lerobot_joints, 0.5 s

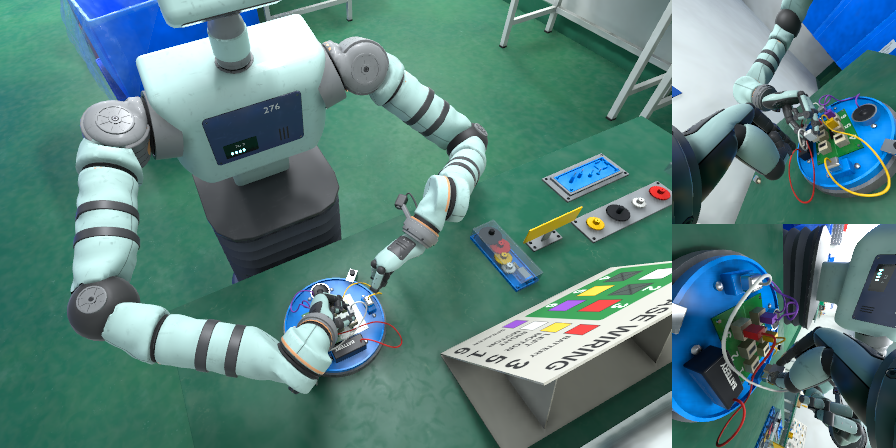R joints 81 36 -74 78 -70 88 3, 451 28 72, 0 71 -70, -100 0 0, 4, tips 14 28 104, 13 52 106, 6 38 53. L joints 35 48 -23 122 -119 64 142, 450 87 112, 14 -38 -92, -31 86 -40, 0, tips 18 -37 67, 15 -38 104, 5 -37 63. Torso joints 190. Base. Camera 774 -98 771, -59 22 -78, 42 91 -6
{"right_j1.pos": 81.3, "right_j2.pos": 36.2, "right_j3.pos": -74.4, "right_j4.pos": 78.1, "right_j5.pos": -69.9, "right_j6.pos": 88.4, "right_j7.pos": 3.2, "right_grip.pos": 5, "right_thumb_x.pos": 13.8, "right_thumb_y.pos": 28.2, "right_thumb_z.pos": 104.5, "right_index_x.pos": 13.3, "right_index_y.pos": 51.7, "right_index_z.pos": 105.7, "right_middle_x.pos": 5.6, "right_middle_y.pos": 38.0, "right_middle_z.pos": 52.6, "left_j1.pos": 34.8, "left_j2.pos": 48.5, "left_j3.pos": -22.8, "left_j4.pos": 122.0, "left_j5.pos": -119.0, "left_j6.pos": 63.9, "left_j7.pos": 142.5, "left_grip.pos": 0, "left_thumb_x.pos": 17.9, "left_thumb_y.pos": -36.9, "left_thumb_z.pos": 67.5, "left_index_x.pos": 14.9, "left_index_y.pos": -38.1, "left_index_z.pos": 103.8, "left_middle_x.pos": 4.9, "left_middle_y.pos": -36.8, "left_middle_z.pos": 62.7, "t1.pos": 189.5, "forward.pos": 0.0, "left.pos": 0.0, "turn_left.pos": 0.0}

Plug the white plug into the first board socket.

{"right_j1.pos": 80.6, "right_j2.pos": 35.7, "right_j3.pos": -74.8, "right_j4.pos": 77.4, "right_j5.pos": -70.1, "right_j6.pos": 87.9, "right_j7.pos": 2.7, "right_grip.pos": 0, "right_thumb_x.pos": 13.9, "right_thumb_y.pos": 35.7, "right_thumb_z.pos": 102.4, "right_index_x.pos": 14.3, "right_index_y.pos": 42.1, "right_index_z.pos": 103.2, "right_middle_x.pos": 5.6, "right_middle_y.pos": 38.0, "right_middle_z.pos": 53.6, "left_j1.pos": 34.8, "left_j2.pos": 48.4, "left_j3.pos": -22.8, "left_j4.pos": 122.0, "left_j5.pos": -119.0, "left_j6.pos": 63.8, "left_j7.pos": 142.4, "left_grip.pos": 0, "left_thumb_x.pos": 18.1, "left_thumb_y.pos": -36.7, "left_thumb_z.pos": 67.5, "left_index_x.pos": 14.7, "left_index_y.pos": -39.7, "left_index_z.pos": 104.0, "left_middle_x.pos": 4.9, "left_middle_y.pos": -36.8, "left_middle_z.pos": 62.6, "t1.pos": 189.5, "forward.pos": 0.0, "left.pos": 0.1, "turn_left.pos": 0.0}
